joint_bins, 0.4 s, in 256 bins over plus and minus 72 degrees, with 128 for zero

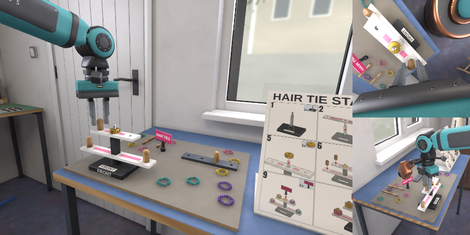R joints 14 -8 113 0 75 -70, 548 -118 913, 0 0 -100, -84 55 0, 26. Camera 124 -531 1059, 91 35 -23, 36 -93 3

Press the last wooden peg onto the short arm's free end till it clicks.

129 128 123 128 132 128 75
